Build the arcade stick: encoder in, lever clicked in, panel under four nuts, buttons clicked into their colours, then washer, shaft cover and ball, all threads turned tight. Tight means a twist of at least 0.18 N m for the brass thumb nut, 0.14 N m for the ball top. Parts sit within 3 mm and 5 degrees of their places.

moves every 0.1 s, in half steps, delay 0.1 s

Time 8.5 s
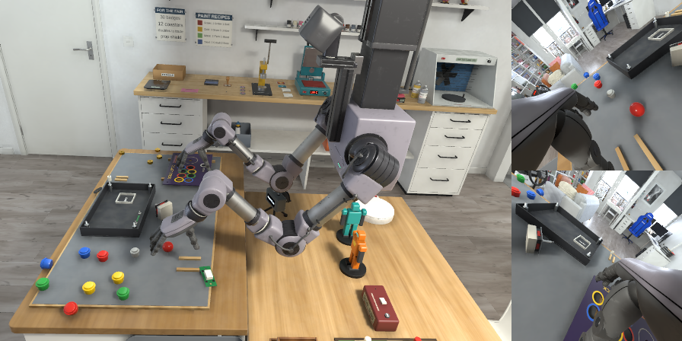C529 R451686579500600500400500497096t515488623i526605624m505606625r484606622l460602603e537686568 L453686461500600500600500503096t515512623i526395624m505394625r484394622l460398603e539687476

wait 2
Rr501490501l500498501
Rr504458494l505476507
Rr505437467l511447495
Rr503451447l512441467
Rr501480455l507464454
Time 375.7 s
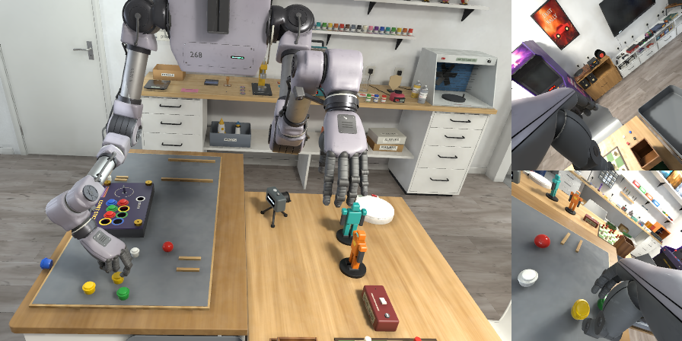C529 R413695445500600500597500478041t515519625i523575626m505575626r489540566l473537559e404622522 L540591403500600500500500600096t515512623i526395624m505394625r484394622l460398603e528601480

R501510504
R503520509
R504532512
R504538508
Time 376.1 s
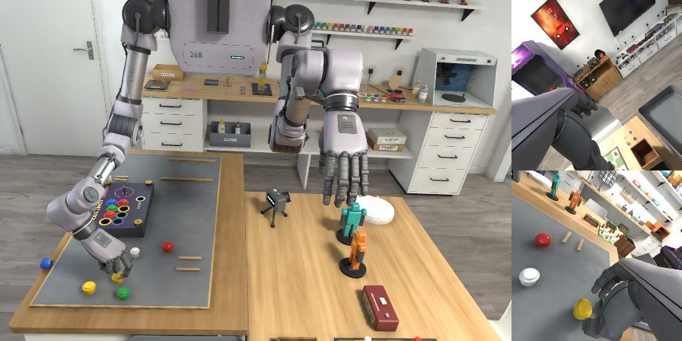C529 R413697446500600500597500477041t515519625i523575626m505575626r489540566l473537559e404623522 L540591403500600500500500600096t515512623i526395624m505394625r484394622l460398603e528601480

R501534503
R500524500
R499512502
R499504502
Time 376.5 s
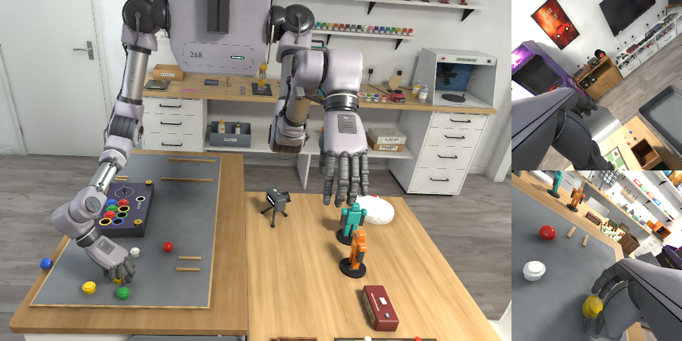C529 R413704447500600500597500477041t515519625i523575626m505575626r489540566l473537559e406622520 L540591403500600500500500600096t515512623i526395624m505394625r484394622l460398603e528601480

hold
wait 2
Rt500503500i500497500m500498500
Rt500506500i499494500m500494500
Rt500506500
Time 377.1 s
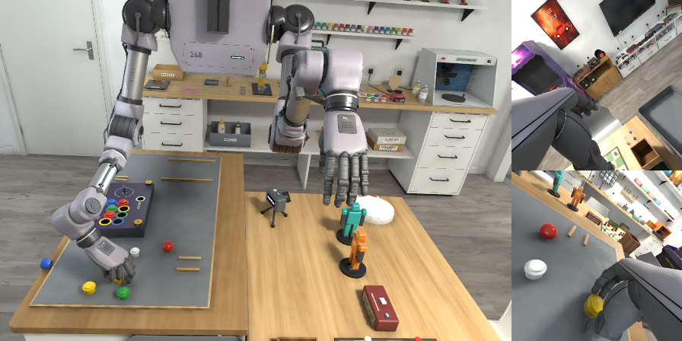C529 R413705447500600500597500477040t515519625i523574626m505575626r489540566l473537559e406622520 L540592403500600500500500600096t515512623i526395624m505394625r484394622l460398603e528601480

Rt500505500i499494500m500494500
Rt500505500i499494500m500494500
Rt500505500i499494500m500494500
Rt500502499i500498499m500499499
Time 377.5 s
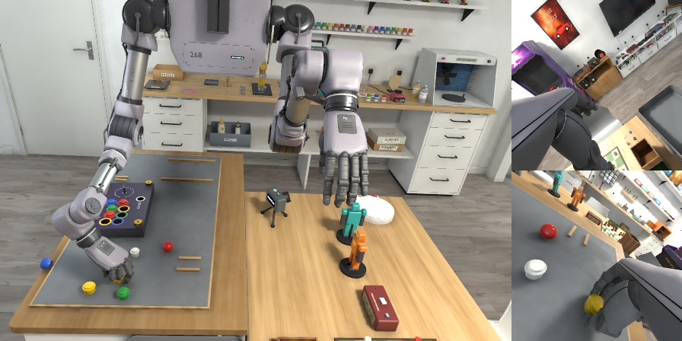C529 R413705447500600500597500477026t515526625i522566626m505567626r489540566l473537559e406622520 L540592403500600500500500600096t515512623i526395624m505394625r484394622l460398603e528601480

Rt501507498i500497499m500498499r500500499
Rt501512497i500495498m500496498r500500497l500500498
R501496498t501514496i499493498m500494497
R500478500t501513497r500500497l500500497
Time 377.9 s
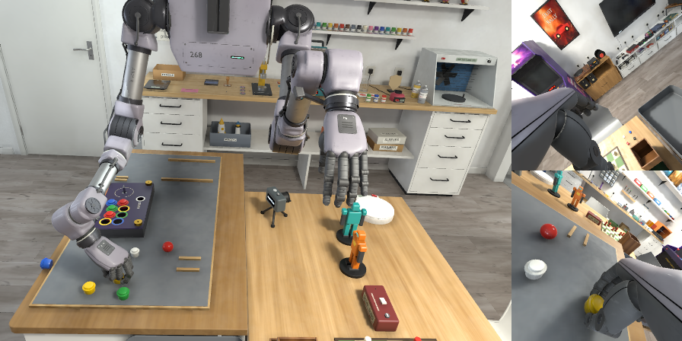C529 R413705447500600500597500477024t515527624i522566626m505566626r489540565l473537559e406622520 L540592403500600500500500600096t515512623i526395624m505394625r484394622l460398603e528601480

R497458509500502500500i499493498m500494498r500500497
R490454543500508500500l500500498
R482458578501514498500r500500497l500500498
R477464604501516498500
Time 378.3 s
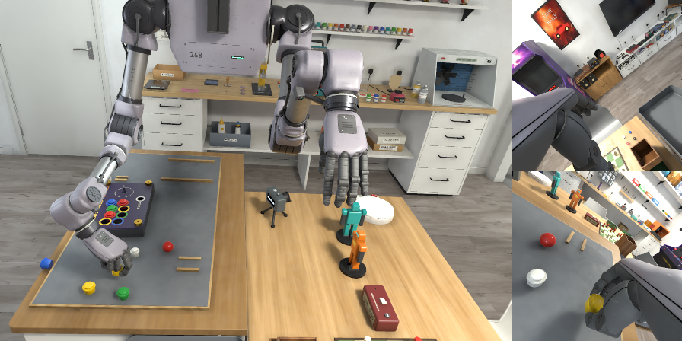C529 R412696453500600500596500474023t515528624i522565625m505566625r489540561l473537555e401624534 L540591403500600500500500600096t515512623i526395624m505394625r484394622l460398603e528601480

R476468610499518497500r500501497l500501498
R477472611499520497500
R477474606499518497500
R477474606499518496500r500501498l500501498
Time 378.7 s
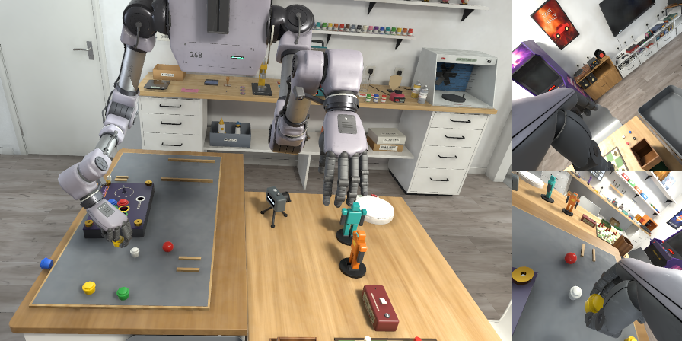C529 R407690473500600499593499462023t515528624i522565625m505566625r488541558l473538553e391620556 L540592403500600500500500600096t515512623i526395624m505394625r484394622l460398603e528601480

R476478610501518496500
R476488610501518498500
R477498611499518497500
R476508610499520497500r500501500l500501499
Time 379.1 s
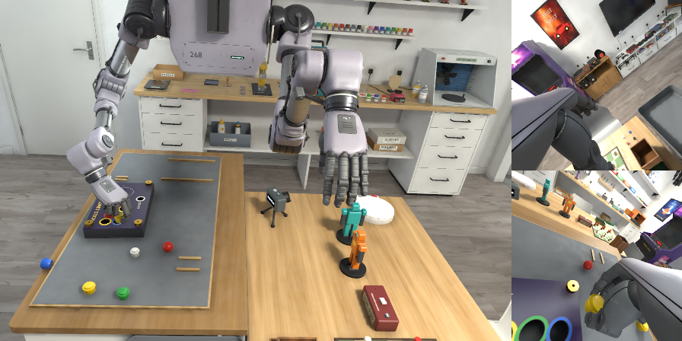C529 R402686496502600499587498450023t515528624i522565625m505566625r488542556l472539551e376603579 L540592403500600500500500600096t515512623i526395624m505394625r484394622l460398603e528601480

R476516604501518498500
R482520585500514500500
R487520557498510499500
R494514530
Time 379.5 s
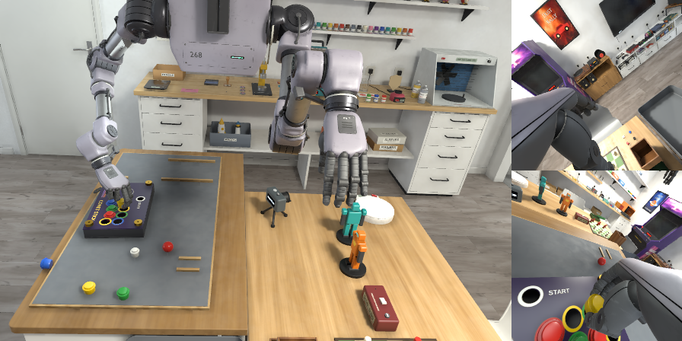C529 R397689519503600498579496439023t515528624i522565625m505566625r488543556l472540550e369586592 L540592403500600500500500600096t515512623i526395624m505394625r484394622l460398603e528601480

hold
hold
R500500500
hold
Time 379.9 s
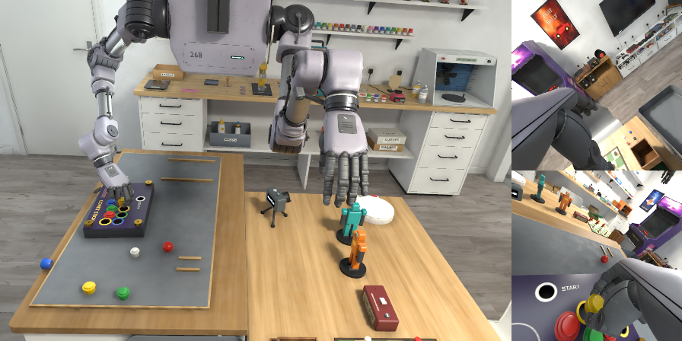C529 R396690522503600497578496438023t515528624i522565625m505566625r488543556l472540550e369585593 L540592403500600500500500600096t515512623i526395624m505394625r484394622l460398603e528601480

hold
R500510500499500502500
R498520499497500503500
R500522500
R500516500
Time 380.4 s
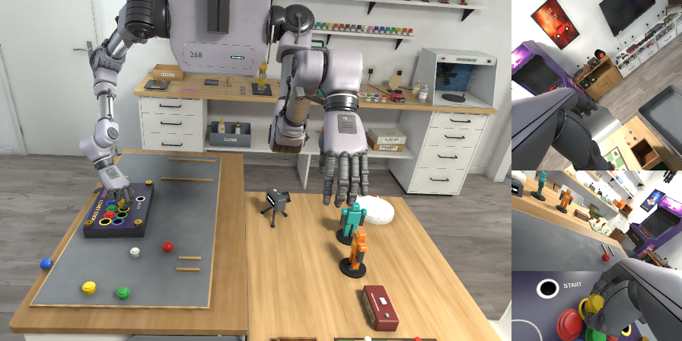C529 R396693521502600496578496438023t515528624i522565625m505566625r488543556l472540550e371587593 L540592403500600500500500600096t515512623i526395624m505394625r484394622l460398603e528601480

R500510500
hold
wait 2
Rt501506499i500496499m500497499
Rt499500500i500499500m500499500
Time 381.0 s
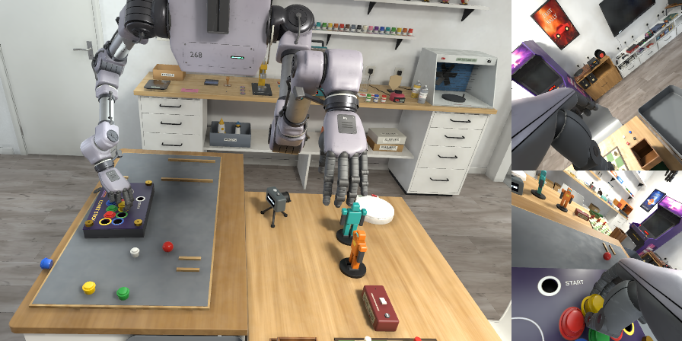C529 R396695521502600496578496438023t515528624i522565625m505566625r488543556l472540550e373589593 L540592403500600500500500600096t515512623i526395624m505394625r484394622l460398603e528601480

Rt500499500i500501500m500501500
Ri500501500
Ri500501500m500501500
Rt500499500i500501500m500501500
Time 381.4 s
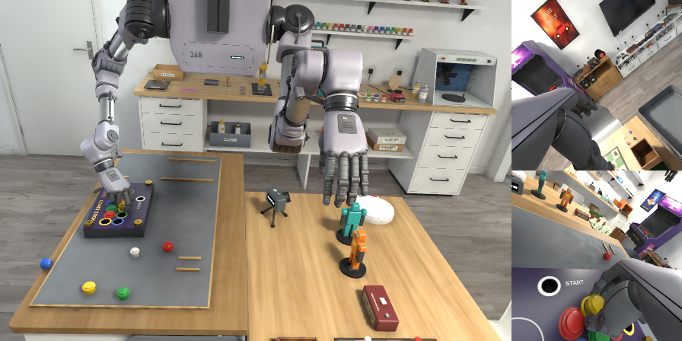C529 R396695521502600496578496438026t514526624i522567625m505567625r488543556l472540550e373589593 L540592403500600500500500600096t515512623i526395624m505394625r484394622l460398603e528601480

Rt501495500i501506500m500505500
Rt501492500i501507500m500509500r500498505l500499504
Rt501491500m500506500r500497506l501498506
Rt501492500r500497507l501498506
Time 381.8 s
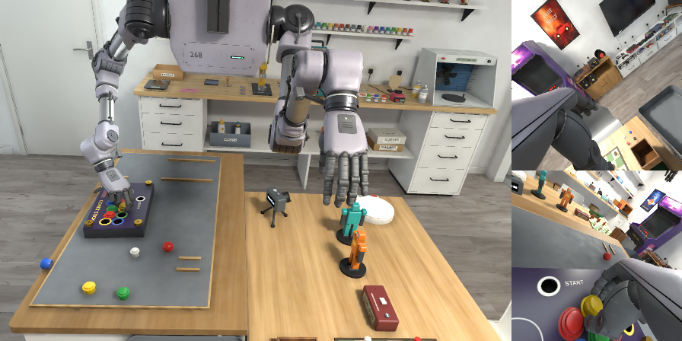C529 R396695521502600496578496438037t514521624i523573625m505574625r488541559l472539553e373589593 L540591403500600500500500600096t515512623i526395624m505394625r484394622l460398603e528601480

Rt501494500i500501500r500499505l500499504
Rr500500504l500500503
R499498502t502497500l500500502
R499490502
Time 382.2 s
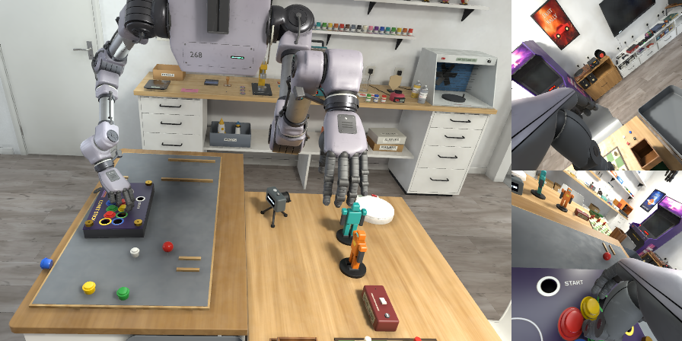C529 R396694521502600496578496438043t514516624i523575625m505575625r489540565l473538559e372589593 L540591403500600500500500600096t515512623i526395624m505394625r484394622l460398603e528601480

R499484502
R500482500t501501501
R500488500t499503501
R500494500t499504500
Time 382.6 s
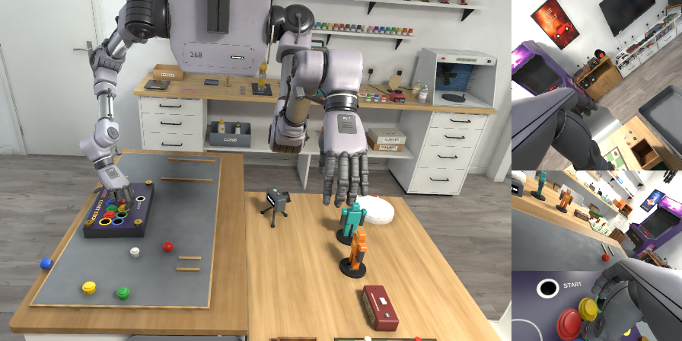C529 R396691521502600496578496438044t516515624i523575625m505575625r489540566l473538559e370586593 L540592403500600500500500600096t515512623i526395624m505394625r484394622l460398603e528601480

hold
hold
hold
R512500489502500501500
